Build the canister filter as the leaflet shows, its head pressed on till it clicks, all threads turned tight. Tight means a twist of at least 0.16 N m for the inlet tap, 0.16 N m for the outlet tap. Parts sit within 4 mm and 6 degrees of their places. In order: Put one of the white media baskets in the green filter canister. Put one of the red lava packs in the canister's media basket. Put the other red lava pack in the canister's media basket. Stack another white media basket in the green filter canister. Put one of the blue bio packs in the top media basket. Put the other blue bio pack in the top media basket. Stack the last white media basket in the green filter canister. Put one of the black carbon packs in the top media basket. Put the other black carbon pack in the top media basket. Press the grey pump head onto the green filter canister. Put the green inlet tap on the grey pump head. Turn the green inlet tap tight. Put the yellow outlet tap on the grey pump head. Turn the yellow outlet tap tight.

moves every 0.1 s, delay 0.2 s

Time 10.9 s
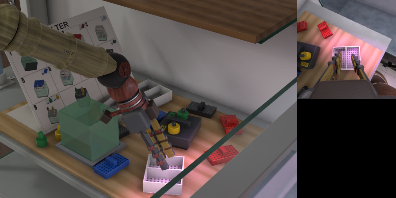C530 R512689493538593498488502401033e410576439

R500520498499500500500
R499515499
R500510499
R500506499
R500502499
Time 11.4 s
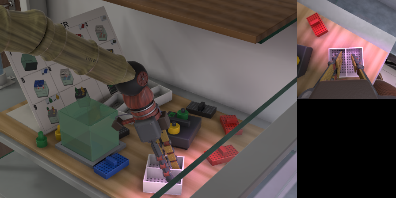C530 R513699493534594495488499401033e417578444

hold
hold
R499500499500500500468
hold
hold
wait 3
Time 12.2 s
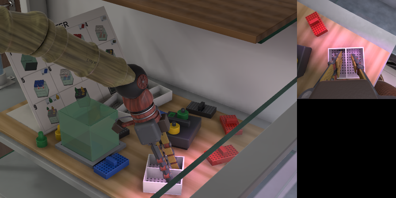C530 R513699493534594495488499401032e417578444

hold
hold
hold
R500498499
hold
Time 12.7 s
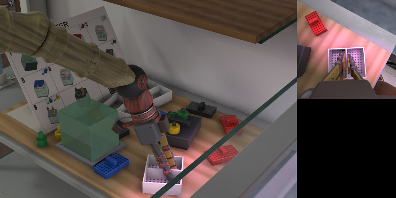C530 R513700493534594495488499401004e417578444

hold
hold
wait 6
R500497500
hold
R499498499
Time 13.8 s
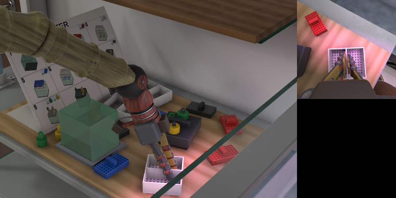C530 R513700493534594495488499401003e417578444

hold
hold
R499486500
R496474502501498501500
R488463508501493502500
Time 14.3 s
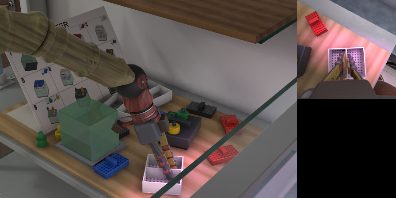C530 R513699493534594495488499401003e416578444

R478460513501488504500
R472459518501484505500
R469461521501483505500
R468464523501482505500
R466466524502481504500
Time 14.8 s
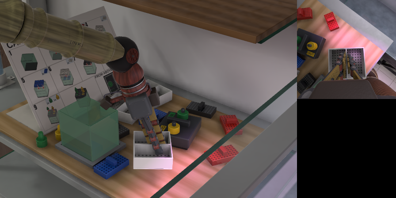C530 R503680500529596503508501400003e406574437

R464469525502480503500
R462473526502479502500
R460479527502478501500
R458485528502478499500
R457490529502478497500
